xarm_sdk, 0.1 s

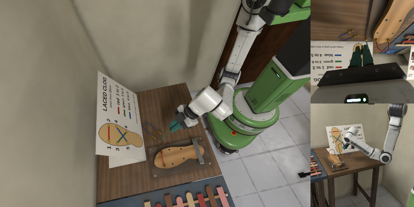R 695 260 139, 57 8 -82, -25 97 -8, 10. Base. Camera 772 520 790, -2 -53 -85, -98 16 -7
arm.set_servo_cartesian([694.5, 259.5, 138.8, -174.4, 35.0, -162.5])
arm.set_gripper_position(92)
base.move(0.0, 0.0, 0.0)

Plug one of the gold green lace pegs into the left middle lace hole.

arm.set_servo_cartesian([693.8, 264.5, 124.5, -179.8, 36.0, -168.1])
arm.set_gripper_position(0)
base.move(0.1, 0.0, 0.0)
